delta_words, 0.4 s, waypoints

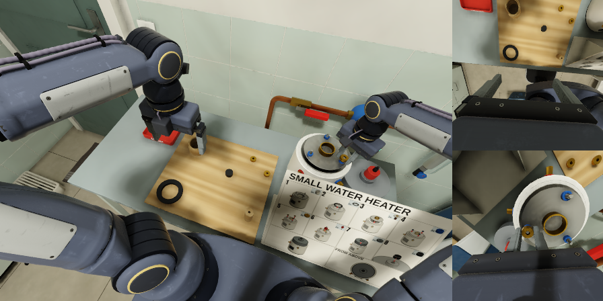R 381 604 386, 0 100 0, -58 0 81, 25. L -112 428 318, 0 100 0, 94 0 -34, 110. Base. Head 20 56. Camera 811, 0 83 56, 100 0 0

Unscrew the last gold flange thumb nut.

R right 1 down 1 near 1 ccw 10 open 14 L right 1 tipaway 0 B500500500 E499500
